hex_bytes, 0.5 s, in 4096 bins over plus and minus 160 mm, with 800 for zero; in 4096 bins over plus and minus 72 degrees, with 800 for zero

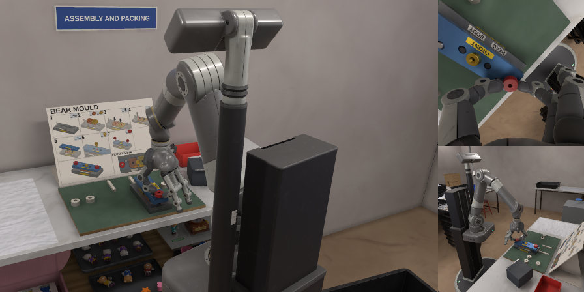R -155 744 1343, 0 100 0, 89 0 -45, 24, tips 0 -26 157, 30 97 176, 0 21 160, -30 95 177. Base. Camera 812, 2 38 92, 100 -6 0

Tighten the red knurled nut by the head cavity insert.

7FD8078047FD8057B6CDA80079181F80081F7F08008A3836800800800800800800
